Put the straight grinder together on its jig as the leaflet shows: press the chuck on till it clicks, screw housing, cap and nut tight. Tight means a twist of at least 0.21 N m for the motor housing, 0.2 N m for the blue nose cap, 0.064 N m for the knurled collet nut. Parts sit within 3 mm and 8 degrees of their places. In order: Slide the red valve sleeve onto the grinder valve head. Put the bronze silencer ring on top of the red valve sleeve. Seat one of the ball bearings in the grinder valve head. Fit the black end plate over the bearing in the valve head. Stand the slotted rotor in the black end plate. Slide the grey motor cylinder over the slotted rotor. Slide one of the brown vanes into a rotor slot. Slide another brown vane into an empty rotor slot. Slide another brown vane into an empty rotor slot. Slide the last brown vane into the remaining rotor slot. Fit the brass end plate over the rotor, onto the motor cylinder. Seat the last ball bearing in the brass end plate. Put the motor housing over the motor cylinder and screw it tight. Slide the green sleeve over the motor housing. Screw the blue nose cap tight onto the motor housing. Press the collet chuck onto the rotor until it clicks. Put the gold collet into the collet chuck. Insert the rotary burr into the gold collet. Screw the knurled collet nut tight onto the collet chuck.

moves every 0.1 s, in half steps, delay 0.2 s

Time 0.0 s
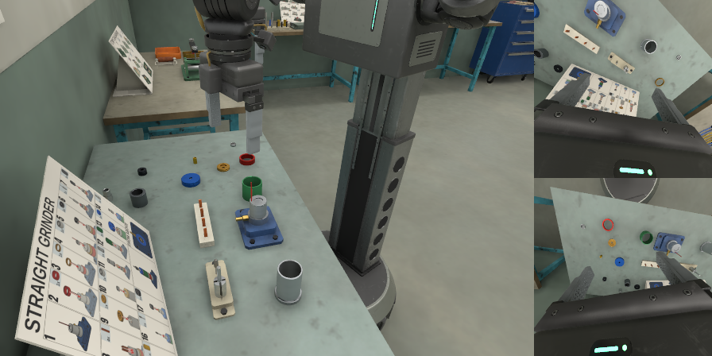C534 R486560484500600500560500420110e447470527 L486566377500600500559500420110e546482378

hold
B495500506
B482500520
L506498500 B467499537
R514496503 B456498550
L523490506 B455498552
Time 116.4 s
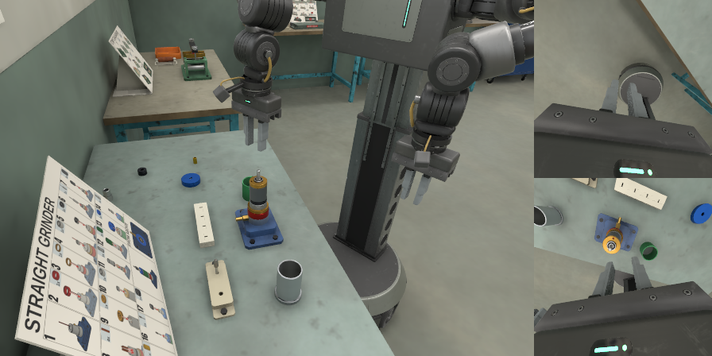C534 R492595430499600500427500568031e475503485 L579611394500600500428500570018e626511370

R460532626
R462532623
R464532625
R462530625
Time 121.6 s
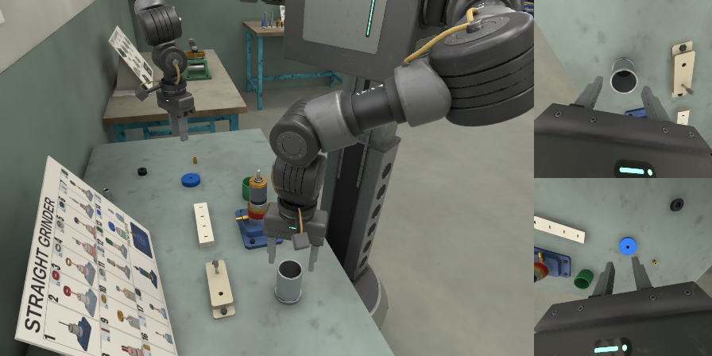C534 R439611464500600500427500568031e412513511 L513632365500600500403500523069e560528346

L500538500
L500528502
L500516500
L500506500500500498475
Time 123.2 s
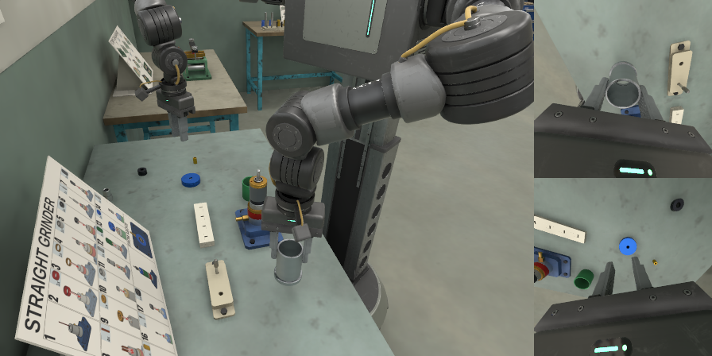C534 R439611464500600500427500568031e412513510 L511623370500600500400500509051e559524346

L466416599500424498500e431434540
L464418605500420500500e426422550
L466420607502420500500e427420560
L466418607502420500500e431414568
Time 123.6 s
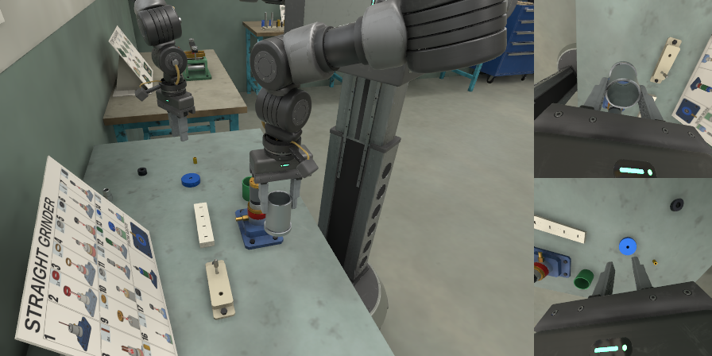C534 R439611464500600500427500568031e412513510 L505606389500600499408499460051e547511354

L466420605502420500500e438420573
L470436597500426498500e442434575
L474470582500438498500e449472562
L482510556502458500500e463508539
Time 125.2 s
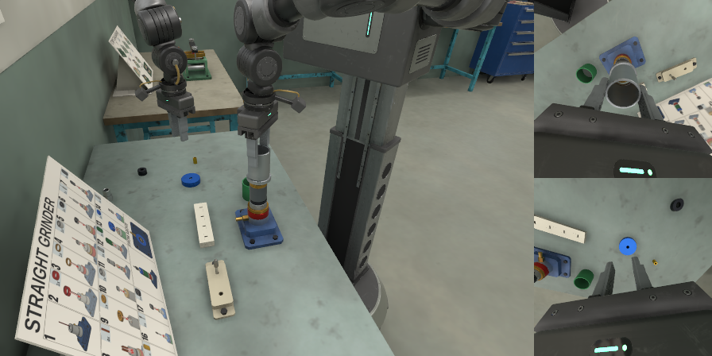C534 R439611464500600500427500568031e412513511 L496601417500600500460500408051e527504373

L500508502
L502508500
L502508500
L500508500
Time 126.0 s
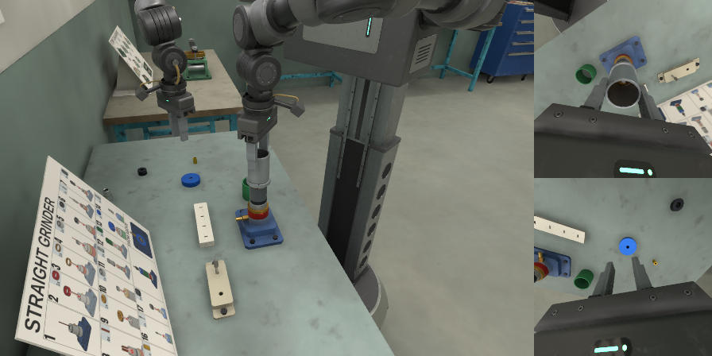C534 R439611464500600500427500568031e412513511 L496603418500600500460500408051e526506373

hold
L502500500
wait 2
L500518500
L500536500
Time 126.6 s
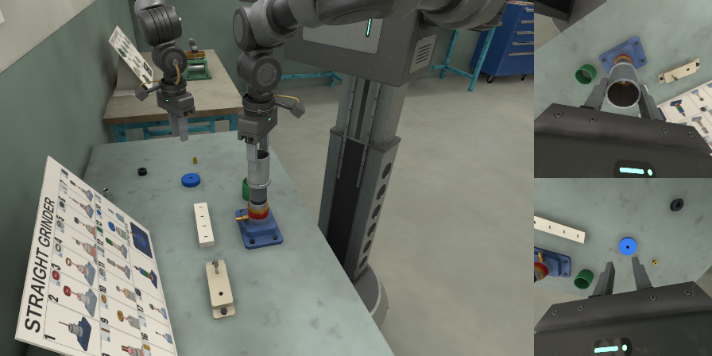C534 R439611464500600500427500568031e412513511 L496604418500600500460500408051e526506373

L500548500
L500546500
L502546500
L502540500e494524504
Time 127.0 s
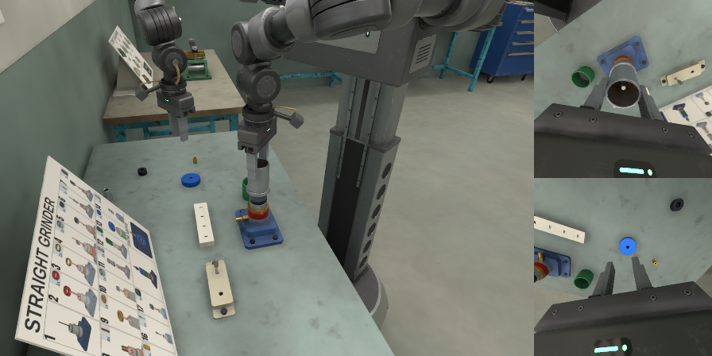C534 R439611464500600500427500568031e412513511 L496612418500600500460500408051e525513374

L500528500
L500518502
L500512502
L500510500
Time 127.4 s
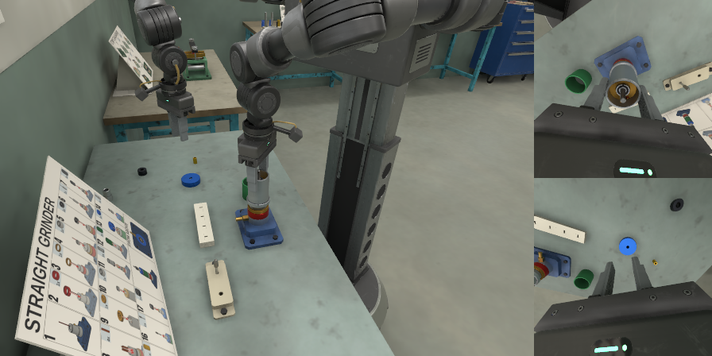C534 R439611464500600500427500568031e412513510 L496619418500600500460500408051e525518375

L502506500
hold
hold
L502504502500544500500
L502504502500590500500
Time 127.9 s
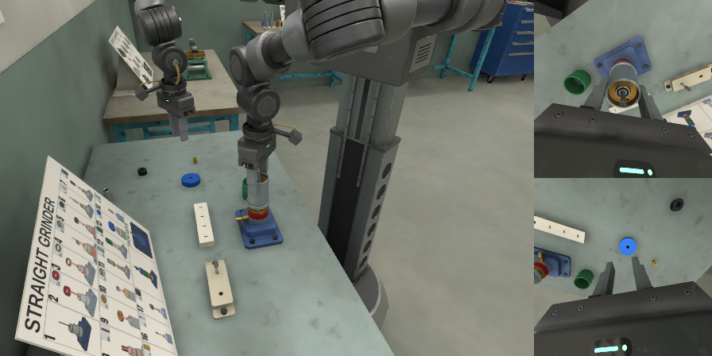C534 R439611464500600500427500568031e412513510 L496620418500600500460500408051e525518375

L502504502500616500500e489478517
L502504500500618500500
L500504500500620500500
L500504500500618500500e496496506
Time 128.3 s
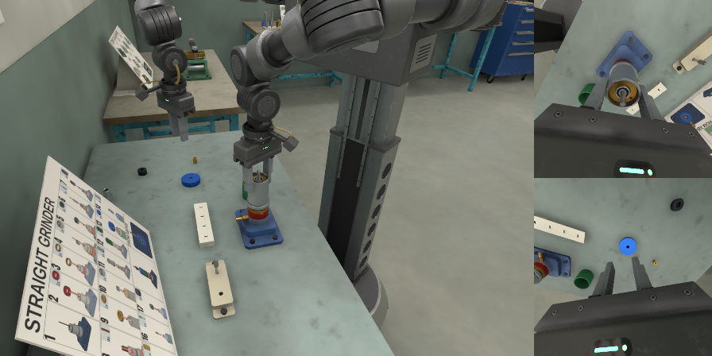C534 R439611464500600500427500568031e412513510 L496620418500600500416500446051e523514377

L500504500500618500500
L500504500500620500500e500506500
L500504500500618500500
L500504500500618500500e502512498
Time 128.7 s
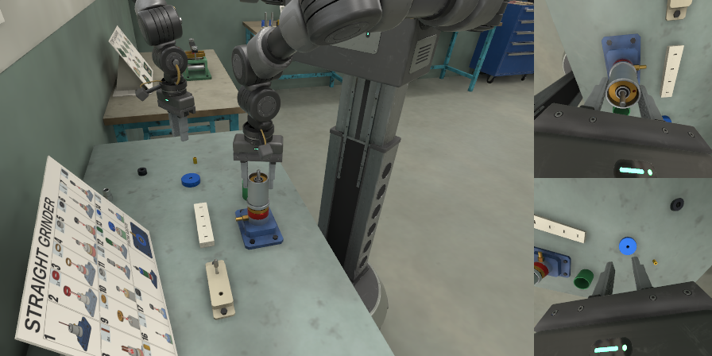C534 R439611464500600500427500568031e412513511 L496620418500600500403500526051e523513378

L498504500500620500500
L498504500500618500500e500508500
L498504500500618500500
L498504502500618500500e498504502
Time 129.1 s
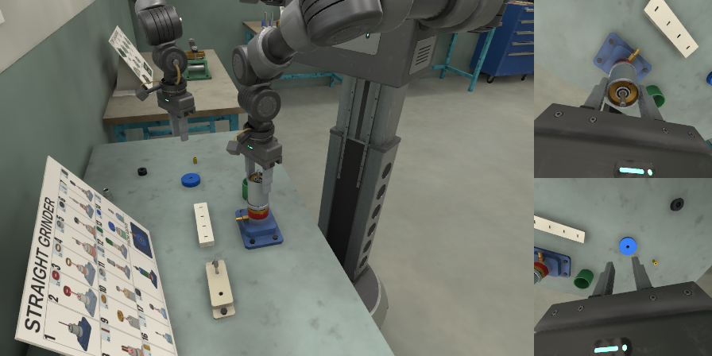C534 R440611464500600500427500568031e412513511 L496620418500600500453500588051e523513377

L498504502500620500500e500510500
L498504502500618500500
L498504502500618500500e500502498
L498504502500620500500
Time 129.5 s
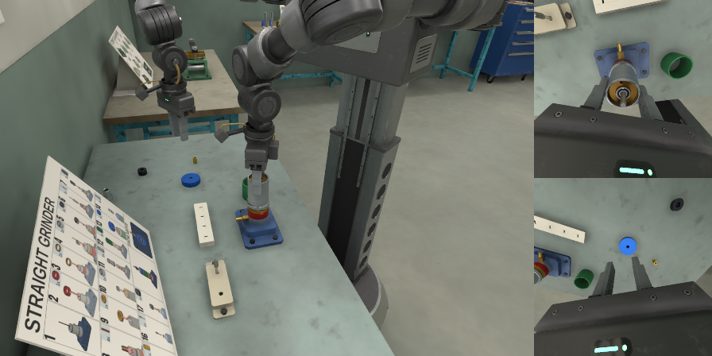C534 R439611464500600500427500568031e412513510 L496620417500600500531500595051e523513377

L498504504500618500500e500504498
L498504504500620500500e500504498
L498504504500618500500
L498504504500618500500e498504502
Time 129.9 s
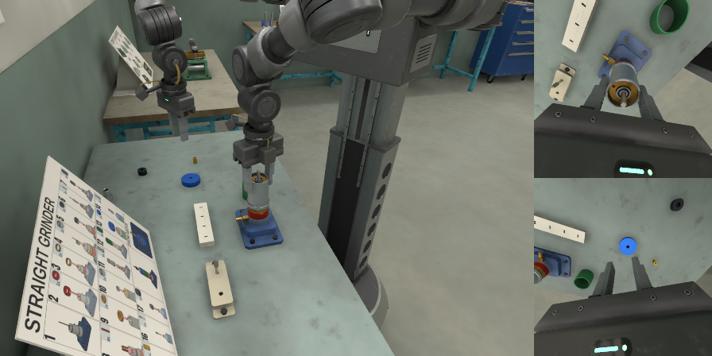C534 R439611464500600500427500568031e412513510 L496620417500600500591500542051e523513377

L500504504500618500500
L500504504500614500500
L500504504500590500500
L500504504500558500500
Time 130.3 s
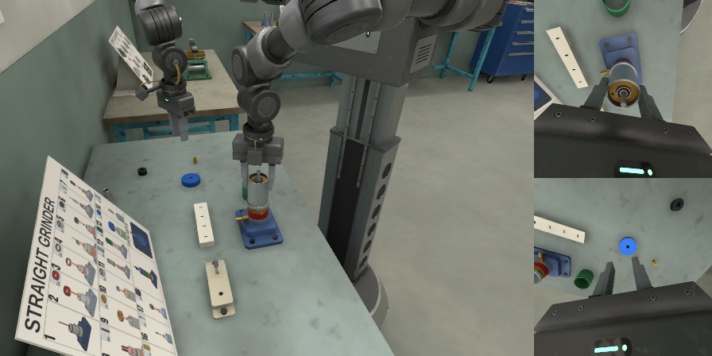C534 R439611464500600500427500568031e412513511 L496620417500600500593500462051e522511378

L500504504500530500500
hold
hold
hold
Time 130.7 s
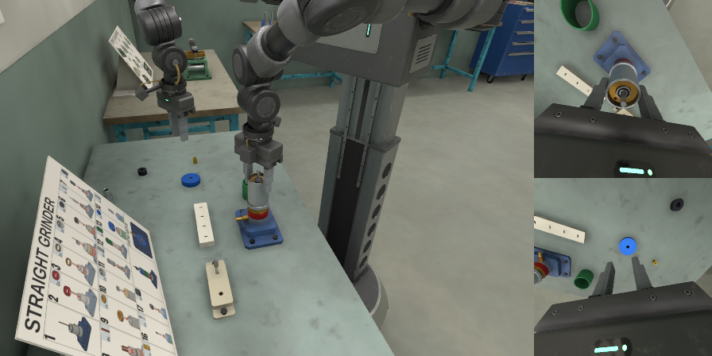C534 R439611464500600500427500568031e412513511 L496620417500600500573500432051e522510380

L500498500
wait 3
L500500500500500500510
L500500500500500500509
hold
hold
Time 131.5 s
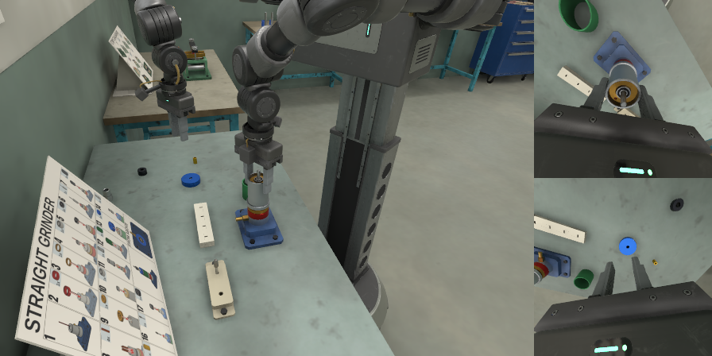C534 R439611464500600500427500568031e412513511 L496620417500600500573500432056e522510379

L500500502500482500500
L502500502500436500500
L502500502500396500500
L502500500500378500500
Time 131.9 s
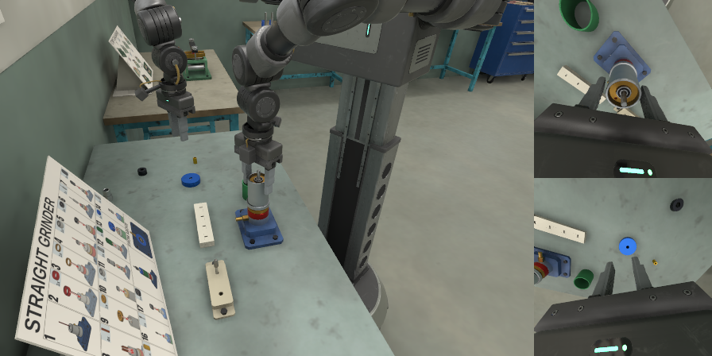C534 R439611464500600500427500568031e412513511 L495620418500600500579500438060e522511379

L500502500500376500500
L500502500500372500500
L500500502500374500500
L500500500500372500500
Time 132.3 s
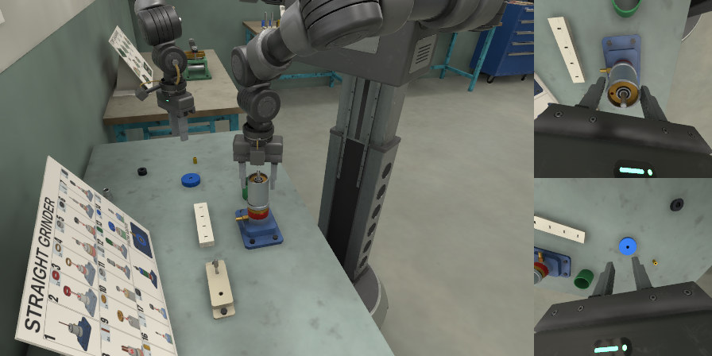C534 R439611464500600500427500568031e412513511 L496620418500600500598500517060e524517375

L500500500500374500500e506522494
L502500500500376500500
L500500500500374500500
L500500500500374500500
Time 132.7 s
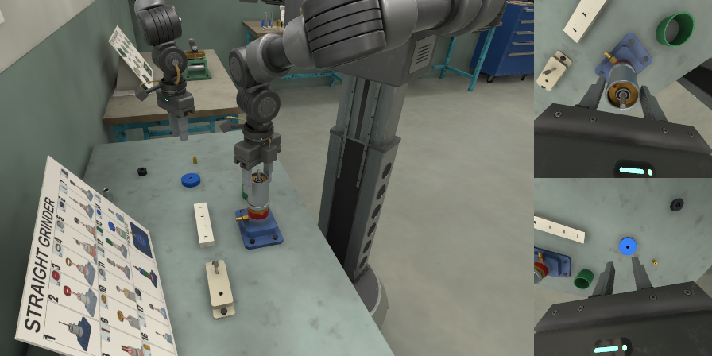C534 R439611464500600500427500568031e412513511 L496620418500600500549500587060e526522373

L500500500498374500500e500502500
L502500500498376500500
L500500502500374500500e496494504
L500500502500374500500e500496500
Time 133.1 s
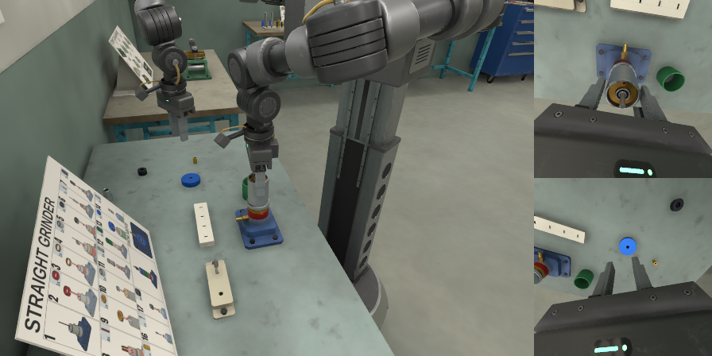C534 R439611464500600500427500568031e412514511 L496620418500600500464500593060e526525373

L500500500500374500500e498496502
L502500500500376500500e498498502
L500498498500374500500
L502500500500372500500e500502500
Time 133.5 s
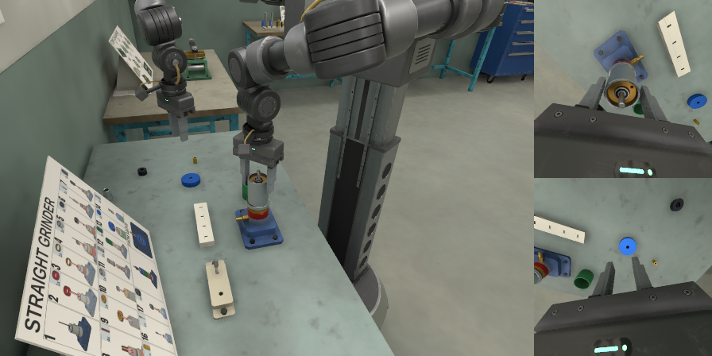C534 R439611464500600500427500568031e412513511 L496620418500600500405500532060e526524373

L502502500500386500500e498500502
L500500500500418500500
L500500500500452500484
L500500500500478500500
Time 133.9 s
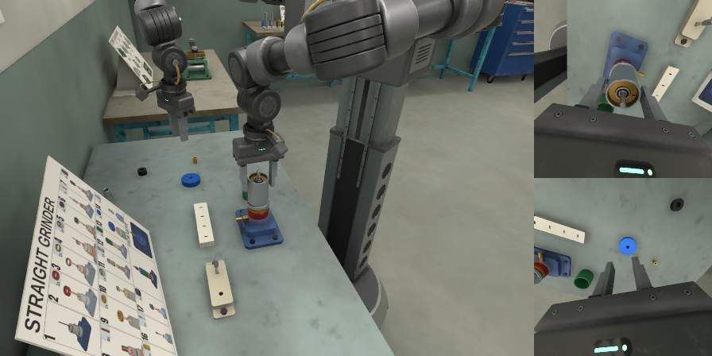C534 R439611464500600500427500568031e412513511 L496620418500600500412500452060e527525373

hold
hold
L500500500500516500500
L500500500500558500500
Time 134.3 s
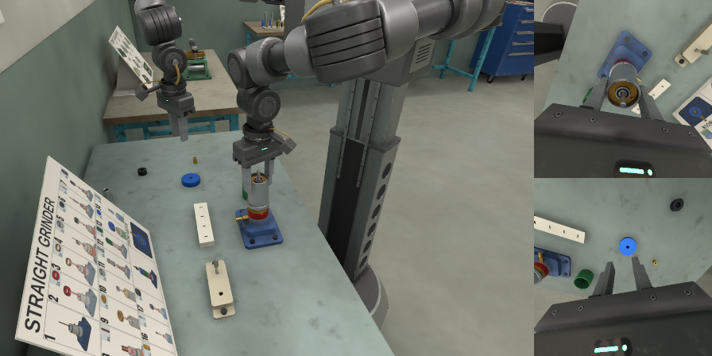C534 R439611464500600500427500568031e412513511 L496620418500600500420500440052e527526373

L500500500500596500490e493474507
L500500500500614500500
L500500500500616500500
L500500500500616500500
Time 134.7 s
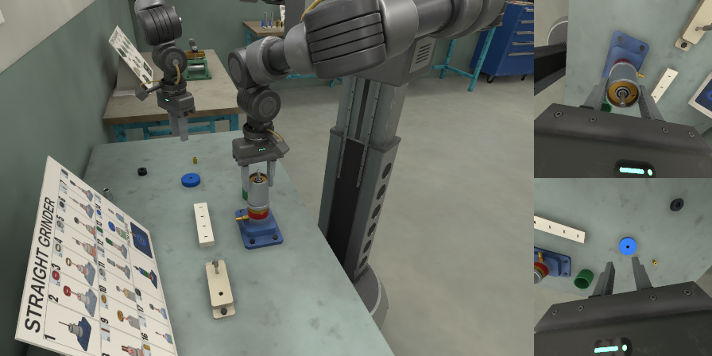C534 R439611464500600500427500568031e412513510 L496620418500600500402500481052e526522374

L500500500500616500500e489472511
L500500500500616500500
L498500500500616500500
L498500500500616500500
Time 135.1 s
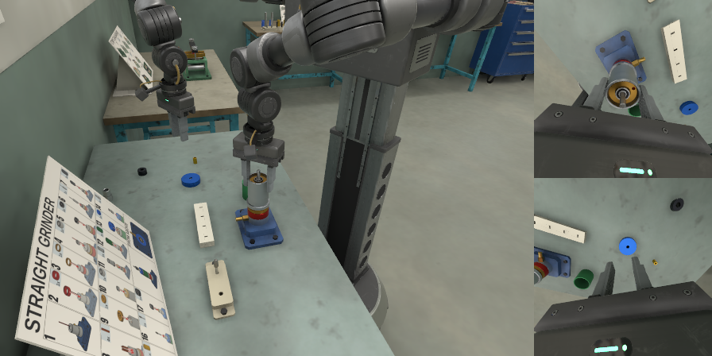C534 R439611464500600500427500568031e412513510 L496620418500600500418500558052e524517376

L498500500500616500500
L498500500500618500500e495486508
L498500502500618500500
L498500502500618500500e500504500
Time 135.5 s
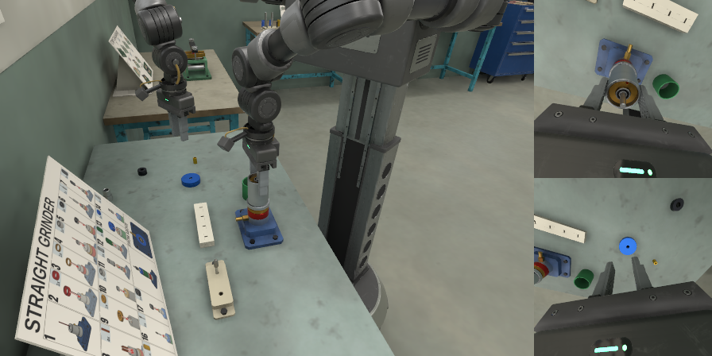C534 R439611464500600500427500568031e412513511 L496620418500600500486500599052e523513377

L498500502500614500500
L498500502500614500500e500506500
L498500502500616500500e500504500
L498500502500618500500
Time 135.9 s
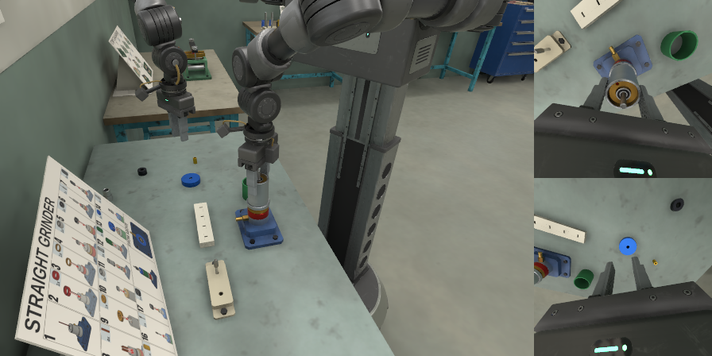C534 R439611464500600500427500568031e412513511 L496620417500600500562500578052e523513378

L498500504500618500500e500502498
L498500504500616500500
L498500504500616500500e502510496
L500500504500616500500
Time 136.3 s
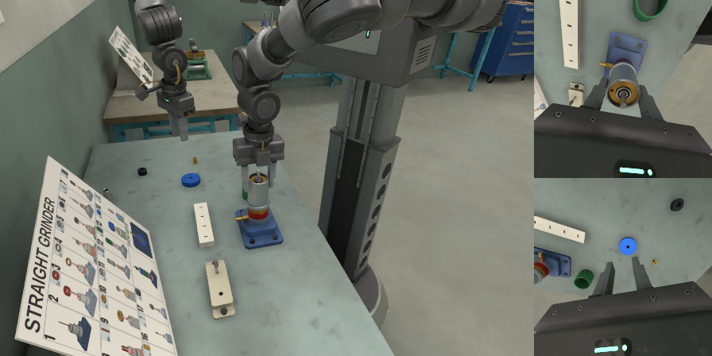C534 R439611464500600500427500568031e412513511 L496620417500600500600500509052e523513378

L500500504500606500500
L500500504500580500500
L500500504500548500500
L500500504500520500500
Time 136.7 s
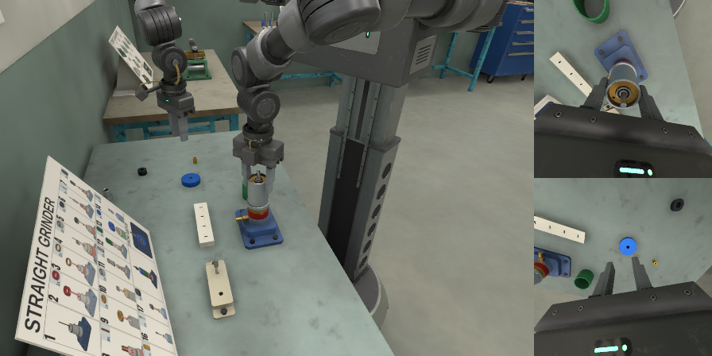C534 R439611464500600500427500568031e412513511 L496620417500600500578500437052e522511379

hold
hold
L500498504500500500510
L500498504500500500508
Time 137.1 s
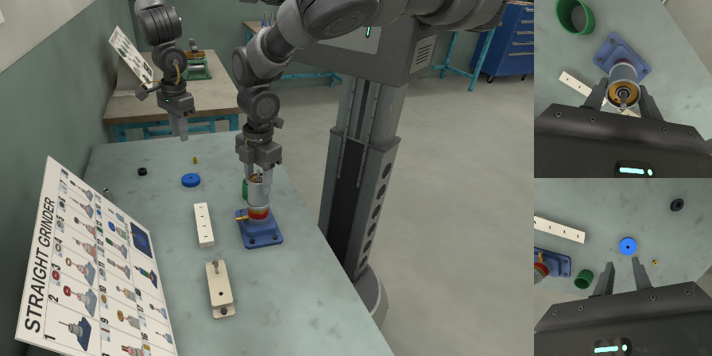C534 R439611464500600500427500568031e412513511 L496620417500600500568500427052e522511379

hold
hold
L502500498500496500500
L502500498500464500500
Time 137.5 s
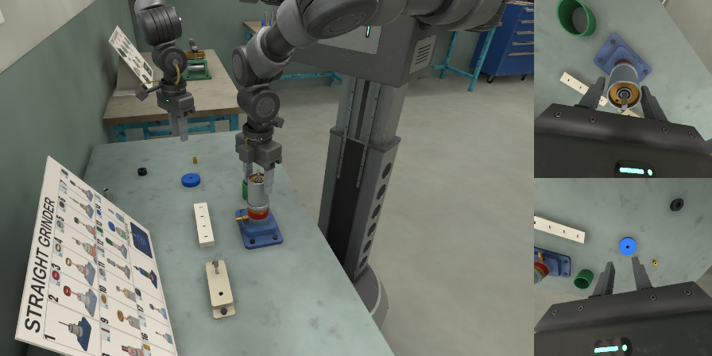C534 R439611464500600500427500568031e412513511 L496620418500600500568500427060e522511379

L500500498500420500500
L500500500500392500500
L500502500500384500500
L500500500500382500500
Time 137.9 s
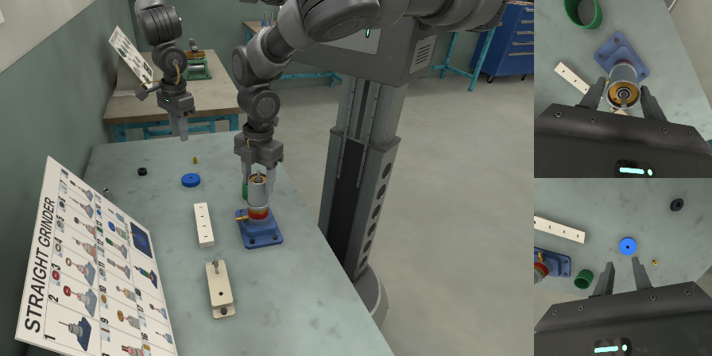C534 R439611464500600500427500568031e412513511 L496620418500600500589500455060e523514377

L500500500500384500500
L502500500500384500500
L502500500500386500500e509522489
L500500500500384500500
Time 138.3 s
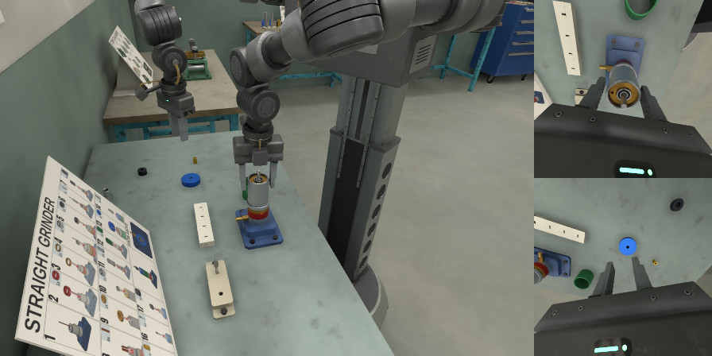C534 R439611464500600500427500568031e412513511 L496620418500600500594499534060e525520374

L500500500498384500500
L500502500498384500500
L500500500500382500500e506520496
L500500500500382500500e500500500
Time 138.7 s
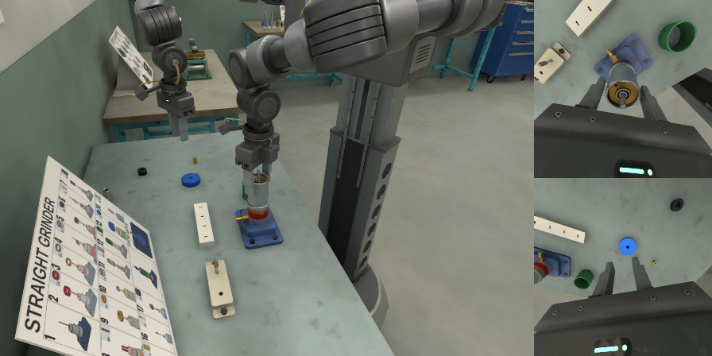C534 R439611464500600500427500568031e412513511 L496620418500600500540500592060e526525373

L500500500500384500500
L500500502500386500500e498500502
L502500500500384500500e498496502
L500498500498384500500
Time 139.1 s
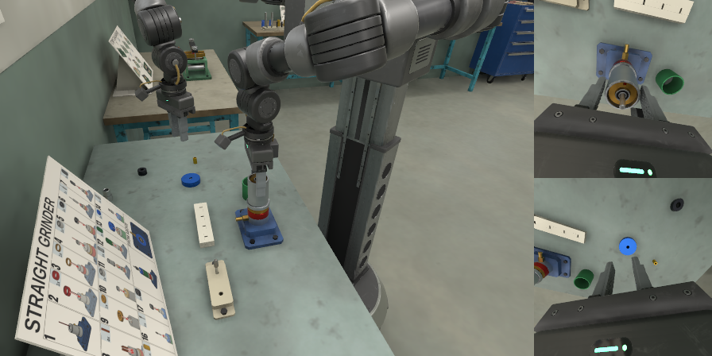C534 R439611464500600500427500568031e412513511 L496620418500600500461500592060e527526373

L500500500500384500500e498500502
L502500500500384500500e498498502
L500498498500384500500e498492500
L500500502500384500500e496496504
